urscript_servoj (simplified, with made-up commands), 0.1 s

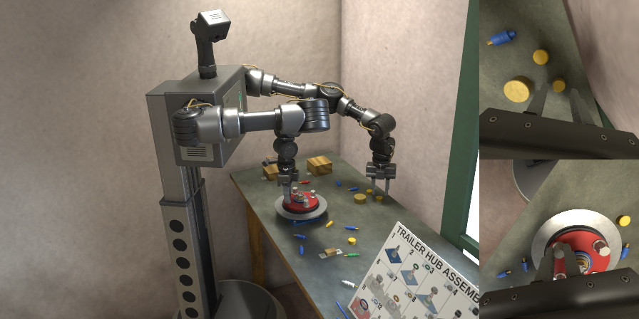R joints 92 -14 -118 116 -64 -10 -141, 306 23 98, 0 0 -100, 3 100 0, 17. L joints 79 8 -109 40 -68 8 32, 647 204 42, 0 0 -100, 100 -6 0, 39. Torso joints 797. Base. Camera 607 -1437 971, -28 86 -43, 96 27 -9
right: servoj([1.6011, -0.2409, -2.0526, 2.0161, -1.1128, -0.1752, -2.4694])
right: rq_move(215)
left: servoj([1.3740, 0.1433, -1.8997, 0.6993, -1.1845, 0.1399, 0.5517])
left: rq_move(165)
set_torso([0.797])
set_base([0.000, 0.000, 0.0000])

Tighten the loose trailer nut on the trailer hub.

right: servoj([1.5752, -0.2282, -2.0246, 2.0128, -1.1535, -0.1832, -2.0674])
right: rq_move(232)
left: servoj([1.3744, 0.1447, -1.8986, 0.7027, -1.1849, 0.1381, 0.5532])
left: rq_move(164)
